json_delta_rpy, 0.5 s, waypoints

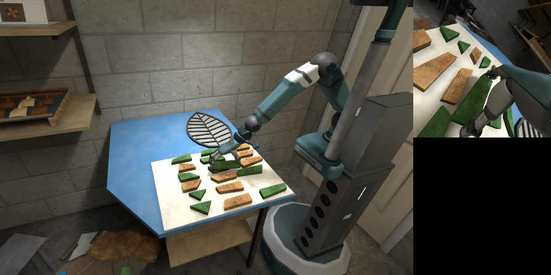R 142 579 59, 3 1 -100, 13 99 1, 96, tips 15 -24 116, 22 116 118, 5 116 119. Base. Camera -557 930 711, 79 -28 -54, -32 -95 2

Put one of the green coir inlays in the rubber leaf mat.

{"arm": {"position": {"x": 0.4, "y": -0.1, "z": 0.0}, "thumb": {"thumb_x": -1.2, "thumb_y": 1.4, "thumb_z": 0.3}, "index": {"index_x": -0.6, "index_y": -9.7, "index_z": 3.9}, "middle": {"middle_x": 0.3, "middle_y": -3.9, "middle_z": 1.0}}, "base": {"forward": 84.2, "left": 0.5, "turn_left": 0.8}}
